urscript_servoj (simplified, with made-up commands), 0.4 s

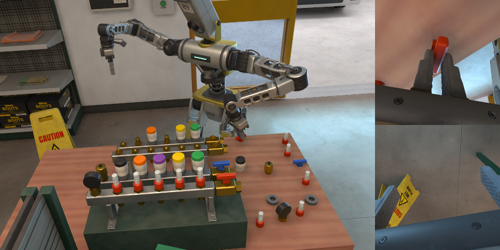R joints 17 103 1 109 -72 102 -121, 321 -440 1099, 0 0 -100, 65 76 0, 110. L joints 104 75 -122 128 -89 89 29, 264 321 896, -29 12 -95, -40 -92 1, 12. Torso joints 414. Base. Camera 1384 872 1759, -67 -51 -54, -58 81 -5
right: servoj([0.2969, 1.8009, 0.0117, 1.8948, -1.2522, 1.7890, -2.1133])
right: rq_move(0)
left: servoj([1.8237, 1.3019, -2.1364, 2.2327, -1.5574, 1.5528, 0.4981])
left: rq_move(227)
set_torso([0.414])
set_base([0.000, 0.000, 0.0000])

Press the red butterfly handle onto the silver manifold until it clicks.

right: servoj([0.2954, 1.8012, 0.0123, 1.8941, -1.2523, 1.7885, -2.1138])
left: servoj([1.9649, 1.2375, -1.9779, 2.1735, -1.3782, 1.7666, 0.3465])
left: rq_move(254)
set_base([0.000, 0.000, -0.0002])
